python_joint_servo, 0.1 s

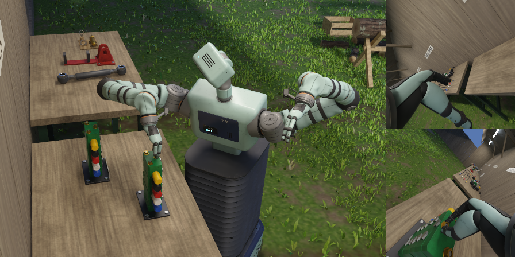R joints 112 70 -64 113 117 -79 51, 520 -84 230, 1 0 -100, 70 71 1, 1, tips 13 29 104, 13 48 105, 6 36 60. L joints 81 136 -24 118 136 -73 49, 421 363 399, 33 0 -94, -94 0 -33, 81, tips 13 11 103, 20 -88 105, 5 -90 105. Torso joints 122. Base. Camera 1702 627 1157, -78 -37 -51, -45 89 4
right.servo_j([1.948, 1.216, -1.117, 1.974, 2.036, -1.382, 0.890])
right.gripper.move(0.001)
right.move_thumb(0.013, 0.029, 0.104)
right.move_index(0.013, 0.048, 0.105)
right.move_middle(0.006, 0.036, 0.060)
left.servo_j([1.412, 2.379, -0.424, 2.061, 2.367, -1.276, 0.864])
left.gripper.move(0.081)
left.move_thumb(0.013, 0.011, 0.103)
left.move_index(0.020, -0.088, 0.105)
left.move_middle(0.005, -0.090, 0.105)
torso.move(0.122)
base.move(0.000, 0.000, 0.000)

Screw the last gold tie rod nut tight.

right.servo_j([1.948, 1.217, -1.117, 1.975, 2.037, -1.383, 0.890])
right.gripper.move(0.000)
right.move_thumb(0.017, 0.057, 0.089)
right.move_index(0.020, 0.019, 0.088)
right.move_middle(0.006, 0.036, 0.058)
left.move_index(0.020, -0.089, 0.104)
